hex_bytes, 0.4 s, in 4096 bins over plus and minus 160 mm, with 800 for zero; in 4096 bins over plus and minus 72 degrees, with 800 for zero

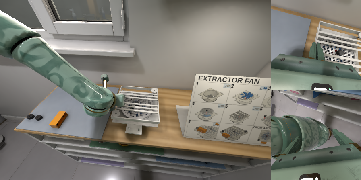R 224 689 -70, -49 83 26, 80 31 51, 110. L -93 383 332, 8 73 68, 99 0 -12, 3. Base. Head 7 44. Camera 1298, 0 70 72, 100 0 0

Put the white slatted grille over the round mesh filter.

8008008008008008000007F28028047FC80F7FCFFF800800800800800
